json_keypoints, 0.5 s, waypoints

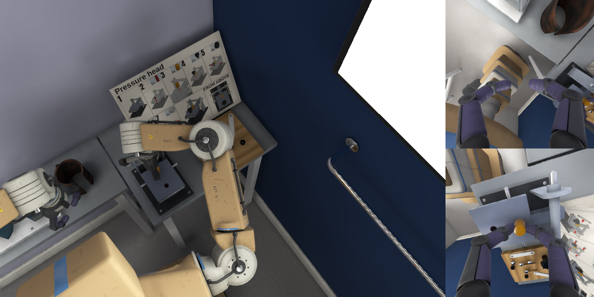R 423 -191 943, -1 -1 -100, 99 -12 -1, 15, tips 0 -16 146, 0 16 146. L 367 75 1025, 0 0 -100, 70 -71 0, 27, tips 0 22 130, 0 -21 131. Base. Camera -68 -207 2080, 37 -17 -91, -42 -91 0
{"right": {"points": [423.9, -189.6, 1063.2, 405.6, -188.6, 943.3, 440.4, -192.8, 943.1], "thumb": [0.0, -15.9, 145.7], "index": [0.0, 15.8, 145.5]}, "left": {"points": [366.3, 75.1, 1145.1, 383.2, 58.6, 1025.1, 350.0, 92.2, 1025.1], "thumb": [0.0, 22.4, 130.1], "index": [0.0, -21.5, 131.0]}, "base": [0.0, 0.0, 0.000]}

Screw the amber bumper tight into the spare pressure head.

{"right": {"points": [424.3, -190.5, 1063.2, 403.3, -198.4, 943.4, 443.9, -185.1, 943.0], "thumb": [0.0, -20.6, 145.9], "index": [0.0, 19.5, 145.8]}, "left": {"points": [366.4, 74.9, 1145.1, 383.4, 58.4, 1025.1, 350.0, 92.1, 1025.1], "thumb": [0.0, 22.2, 130.1], "index": [0.0, -21.2, 130.9]}, "base": [-0.1, 0.0, 0.000]}
